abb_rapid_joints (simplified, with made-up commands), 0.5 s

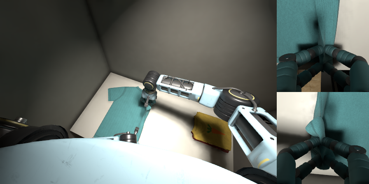R joints 62 12 -93 82 63 -78 -12, 418 9 93, 0 0 -100, 7 100 0, 0, tips 19 -10 128, 19 5 127, -19 8 128, -19 -8 128. L joints -4 30 -73 124 5 -93 154, 141 57 43, 0 0 -100, -20 -98 0, 0, tips 18 9 128, 19 -6 127, -19 -8 128, -19 7 128. Torso joints 835. Base. Camera 118 14 718, 49 10 -87, 19 -98 0
T_ROB_R: MoveAbsJ [61.5,12.1,-93.4,82.2,63.1,-77.8,-12.3], v10, fine, tool0;
T_ROB_R: g_MoveTo 0.0;
T_ROB_R: Set_thumb [18.9,-10.4,128.5];
T_ROB_R: Set_index [18.6,5.1,126.9];
T_ROB_R: Set_middle [-18.6,7.6,128.0];
T_ROB_R: Set_ring [-18.6,-7.8,128.1];
T_ROB_L: MoveAbsJ [-3.8,30.5,-73.0,123.8,4.9,-93.4,154.0], v10, fine, tool0;
T_ROB_L: g_MoveTo 0.0;
T_ROB_L: Set_thumb [18.5,9.2,128.3];
T_ROB_L: Set_index [18.6,-5.9,126.8];
T_ROB_L: Set_middle [-18.6,-7.5,128.0];
T_ROB_L: Set_ring [-18.6,7.2,128.0];
Set_torso [834.9];
Set_base [0.0,0.0,0.0];

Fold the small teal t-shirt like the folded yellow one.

T_ROB_R: MoveAbsJ [61.6,11.6,-93.5,81.8,63.0,-77.6,-13.0], v10, fine, tool0;
T_ROB_R: Set_thumb [18.6,11.4,116.5];
T_ROB_R: Set_index [18.6,-22.7,106.9];
T_ROB_R: Set_middle [-18.6,-23.3,106.0];
T_ROB_R: Set_ring [-18.6,22.7,106.9];
T_ROB_L: MoveAbsJ [-3.8,30.5,-73.0,123.9,4.9,-93.4,154.0], v10, fine, tool0;
T_ROB_L: Set_thumb [18.5,-11.6,116.2];
T_ROB_L: Set_index [18.6,21.9,107.7];
T_ROB_L: Set_middle [-18.6,22.9,106.1];
T_ROB_L: Set_ring [-18.6,-23.7,105.9];
Set_base [-0.1,0.0,0.0];
